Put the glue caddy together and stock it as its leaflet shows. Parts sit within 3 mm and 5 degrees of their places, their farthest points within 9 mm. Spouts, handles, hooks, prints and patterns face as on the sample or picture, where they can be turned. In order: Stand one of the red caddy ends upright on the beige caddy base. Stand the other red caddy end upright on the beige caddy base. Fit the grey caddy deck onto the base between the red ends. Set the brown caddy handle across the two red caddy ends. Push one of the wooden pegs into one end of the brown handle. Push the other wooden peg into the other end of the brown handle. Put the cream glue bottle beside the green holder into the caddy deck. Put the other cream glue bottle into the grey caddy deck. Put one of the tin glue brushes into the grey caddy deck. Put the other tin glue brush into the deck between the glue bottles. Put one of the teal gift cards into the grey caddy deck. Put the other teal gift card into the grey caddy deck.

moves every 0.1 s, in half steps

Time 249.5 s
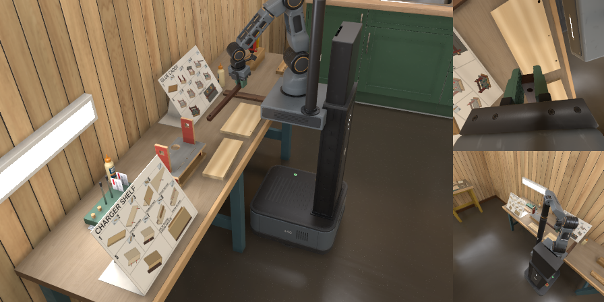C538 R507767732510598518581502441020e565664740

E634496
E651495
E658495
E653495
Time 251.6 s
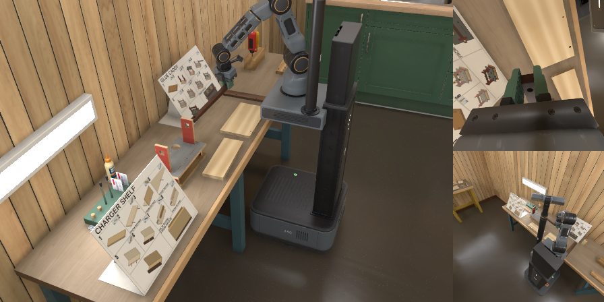C538 R489767730511598518579503438020e551668738

R481500483495494503500
R492500489
R497500495498498502500
hold
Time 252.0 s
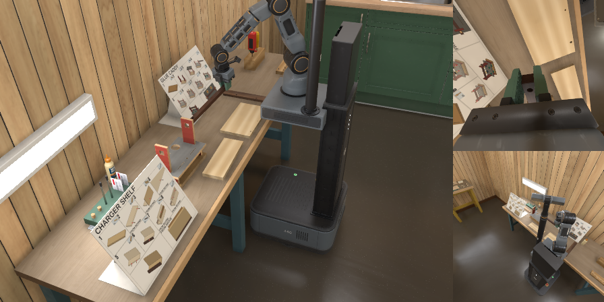C538 R488767728509598517580503441020e550668737

hold
R493502495
R486504490500498502500
R480504485
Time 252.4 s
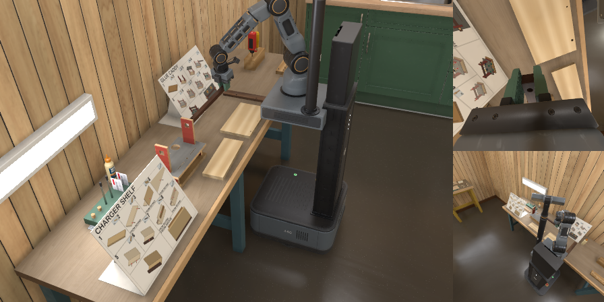C538 R486768727508598517581503441020e548669736

R482504485498498502500
R486504486498500502500
R492500487
R500496490
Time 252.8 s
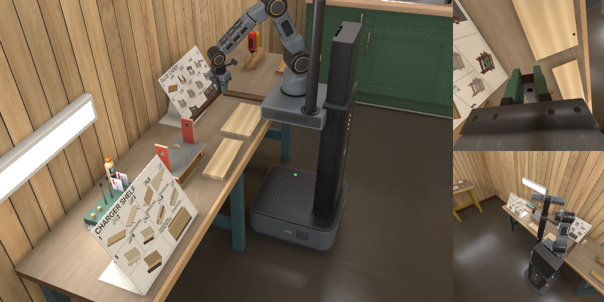C538 R483768724508598516581503441020e546670735

R505492493
R507490495
R507492497
R497502504495496503500
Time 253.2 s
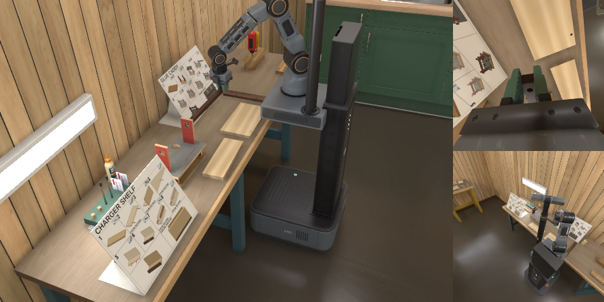C538 R484767723508598516581503441020e547669735

R486516510491490505500
R477526515487486506500
R473530516487486506500
R471532514487486506500
